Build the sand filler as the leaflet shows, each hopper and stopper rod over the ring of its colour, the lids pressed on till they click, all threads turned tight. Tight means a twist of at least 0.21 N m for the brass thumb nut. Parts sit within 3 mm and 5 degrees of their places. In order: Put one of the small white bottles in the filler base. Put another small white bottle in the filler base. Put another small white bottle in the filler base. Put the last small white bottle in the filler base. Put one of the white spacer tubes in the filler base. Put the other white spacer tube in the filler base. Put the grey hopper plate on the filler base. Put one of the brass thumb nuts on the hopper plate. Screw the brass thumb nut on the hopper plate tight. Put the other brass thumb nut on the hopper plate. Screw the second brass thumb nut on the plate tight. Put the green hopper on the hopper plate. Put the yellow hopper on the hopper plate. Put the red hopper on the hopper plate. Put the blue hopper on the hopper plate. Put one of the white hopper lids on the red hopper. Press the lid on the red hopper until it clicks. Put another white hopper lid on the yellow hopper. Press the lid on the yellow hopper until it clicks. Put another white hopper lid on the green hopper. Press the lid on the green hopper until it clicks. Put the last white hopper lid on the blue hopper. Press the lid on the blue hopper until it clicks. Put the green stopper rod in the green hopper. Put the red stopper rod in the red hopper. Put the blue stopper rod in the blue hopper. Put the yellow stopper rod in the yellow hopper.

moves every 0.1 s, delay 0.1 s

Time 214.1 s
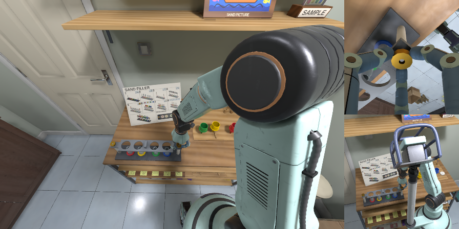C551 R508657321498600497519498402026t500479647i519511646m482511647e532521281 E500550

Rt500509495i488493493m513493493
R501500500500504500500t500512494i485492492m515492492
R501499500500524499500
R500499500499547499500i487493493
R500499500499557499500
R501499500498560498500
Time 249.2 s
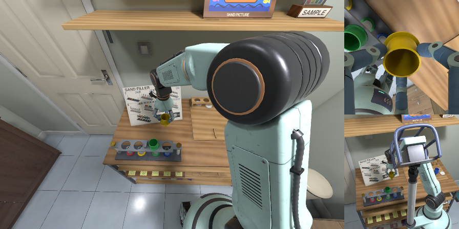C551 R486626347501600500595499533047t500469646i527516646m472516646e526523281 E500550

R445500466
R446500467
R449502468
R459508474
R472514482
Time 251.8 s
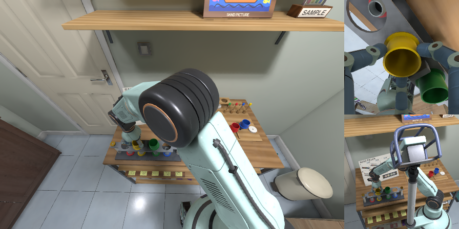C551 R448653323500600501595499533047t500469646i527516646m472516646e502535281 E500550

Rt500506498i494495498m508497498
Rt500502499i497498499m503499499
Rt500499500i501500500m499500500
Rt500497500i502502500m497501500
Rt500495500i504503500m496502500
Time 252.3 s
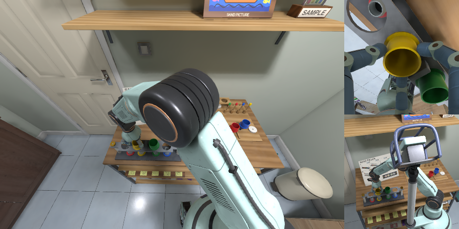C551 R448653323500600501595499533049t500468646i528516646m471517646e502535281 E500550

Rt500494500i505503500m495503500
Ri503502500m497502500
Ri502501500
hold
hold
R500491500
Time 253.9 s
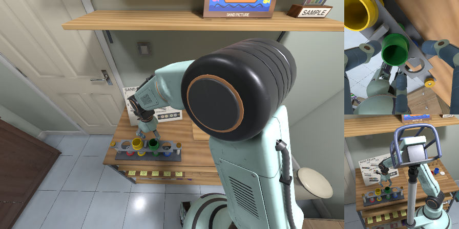C551 R473640329500600501595500533063t500461647i534520646m466520646e519523278 E500550

R559507514
R560508514
R561508515
R561508515500499499500
R560507515
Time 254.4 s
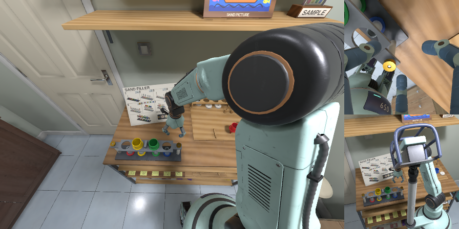C551 R506644337500600501595500533063t500461647i534520646m466520646e533520280 E500550

R559507514
R560507514
R559507514
R559507515
R559507515
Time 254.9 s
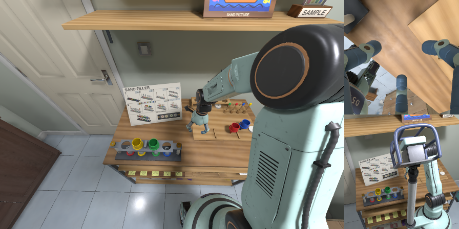C551 R539648344500600500594500533063t500461647i534520646m466520646e546521285 E500550

R560508515
R561508515
R559507515500499500500
R561507515
R560508515
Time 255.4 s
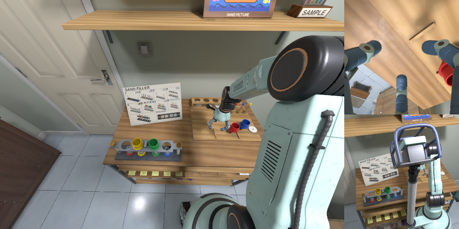C551 R572652352499600500594501534063t500461647i534520646m466520646e561527292 E500550

R560507515
R557507514
R550507512
R540507510
R524510506
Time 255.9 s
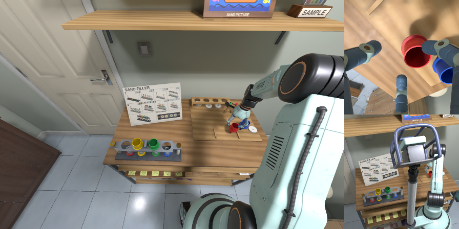C551 R603656360499600500594501534063t500461647i534520646m466520646e576536299 E500550

R511513503
R504509501
hold
R499500500
hold
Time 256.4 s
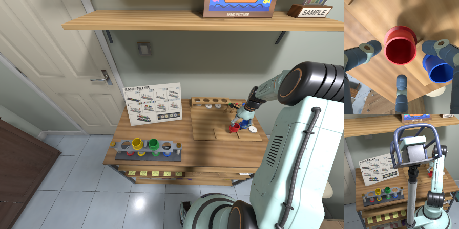C551 R610660361500600500594500534063t500461647i534520646m466520646e580541301 E500550

hold
hold
R500508500
R499515500500499499500
R499517500
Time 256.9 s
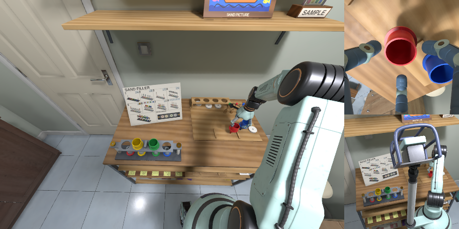C551 R610661361500600500594500534063t500461647i534520646m466520646e581542302 E500550

R499513499
R500508499
hold
hold
Rt500506500i495497500m505497500
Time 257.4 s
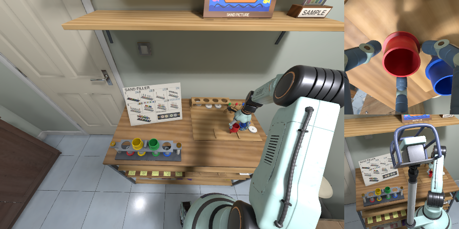C551 R609667361501600500594499535063t500461647i534520646m466520646e581544304 E500550

Rt500512500i490494500m510494500
Rt500512500i490494500m510494500
Rt500503499i497498499m504498499
Rt500504498i493496497m507496497
Rt500505498i492495497m508495497
Rt500507498
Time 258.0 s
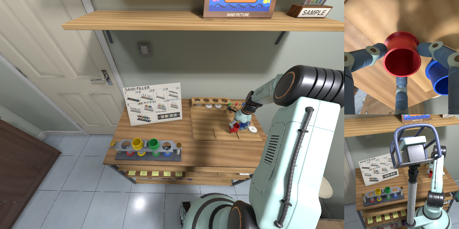C551 R609667361501600500594499535047t500469646i528516646m472516646e581544304 E500550

Ri492496498
hold
hold
R497493500
R493486500
R480482499
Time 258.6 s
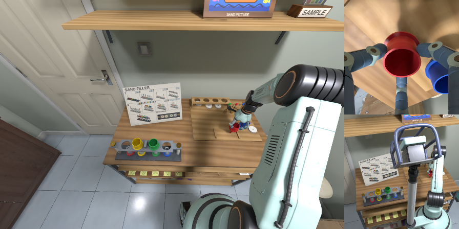C551 R608665361501600500594499535046t500469646i527516646m473516646e581544303 E500550

R467482499
R454478500
R446475499
R442473498
R441472498
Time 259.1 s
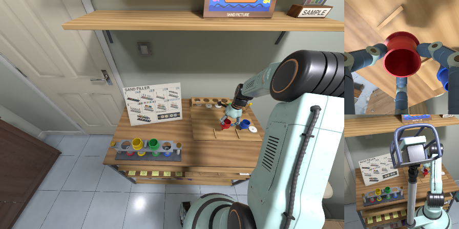C551 R583652361501600500594499535046t500469646i527516646m473516646e566531297 E500550

R441472498499500501500
R442473498
R443474499
R442474498
R440474497
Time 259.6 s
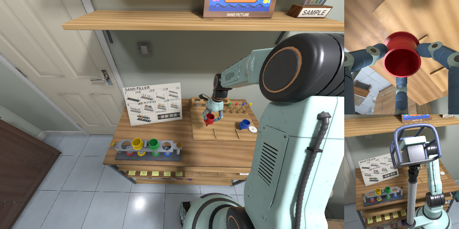C551 R554639360501600500594499535046t500469646i527516646m473516646e554525290 E500550

R441476495
R442479493
R441481491
R439483489
R439485488
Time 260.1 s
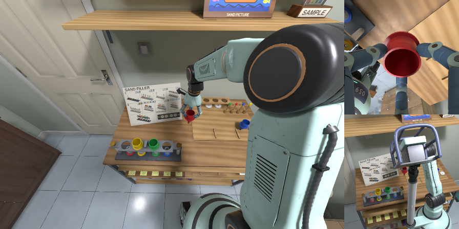C551 R522627356501600500594499535046t500469646i527516646m473516646e542521283 E500550

R439487486
R439489484
R440492481
R440494480
R441496478
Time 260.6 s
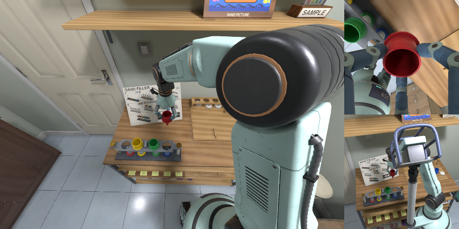C551 R488620347501600500594499535046t500469646i527516646m473516646e530521279 E500550

R440498477
R440499476
R441500476
R441500475
R442501476
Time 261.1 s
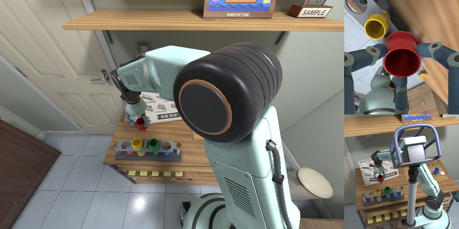C551 R456620334501600500594499535046t500469646i527516646m473516646e515525278 E500550

R445504477
R451509479
R465520485
R478530491
R490530497
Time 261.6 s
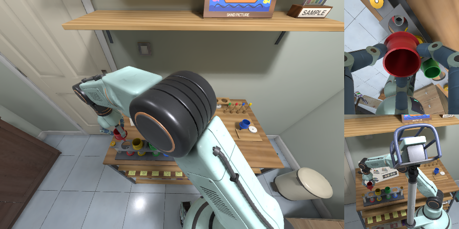C551 R431626324501600500594499535046t500469646i527516646m473516646e500534277 E500550

R497525500
R501514500
hold
hold
hold
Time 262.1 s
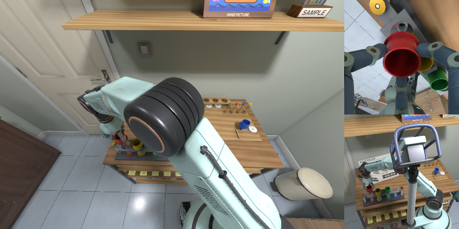C551 R429635323500600500594500535046t500469646i527516646m473516646e496538278 E500550

R499506501501500499500
R499513502
R499518501
R500521501
R500525500
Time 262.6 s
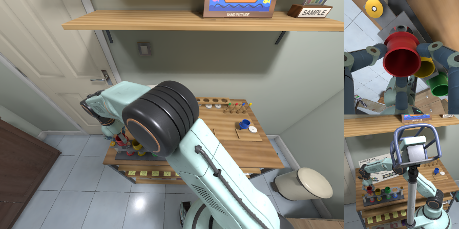C551 R429641324501600501594499535046t500469646i527516646m473516646e494540279 E500550

R500527500
R500523500
R500518500
R500509500
hold
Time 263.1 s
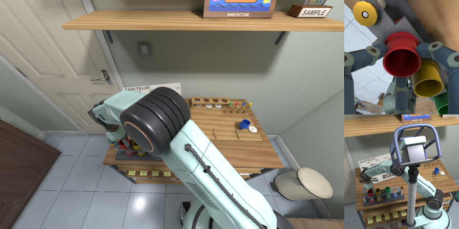C551 R429653324501600501594499535046t500469646i527516646m473516646e491545281 E500550

hold
hold
Rt500503499i496497499m504497499
Rt500499500i499500500m501500500
Rt500498500i502501500m498501500
Rt500496500i504502500m496502500
Rt500494500i505503500m495503500
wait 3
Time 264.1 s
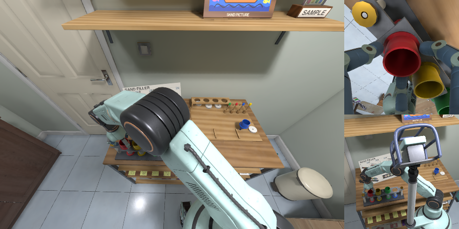C551 R429653324501600501594499535058t500463646i532518646m468518646e491545282 E500550

hold
hold
R500490500
R501479500
R503469501
R509465502t500498500i502501500m499501500
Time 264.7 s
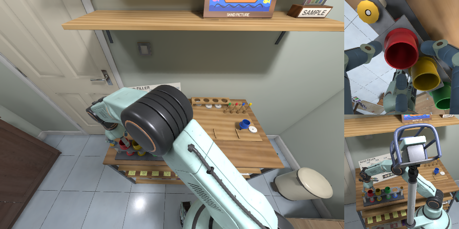C551 R429647324501600501594499535060t500462646i533519646m467519646e492543281 E500550

R521475504
R534488507500499499500
R548499511
R558504514500499500500m499500500
R563506514500499500500
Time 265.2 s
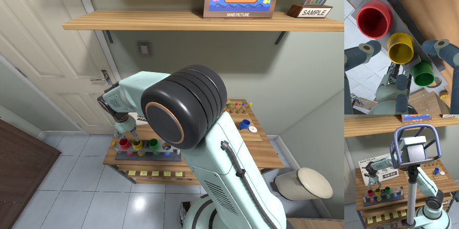C551 R447638328501600501593499536063t500460646i534520646m466520646e503533279 E500550

R564506514500499500500
R563506514500498499500
R563506514
R563506514500499499500
R563506515500499500500
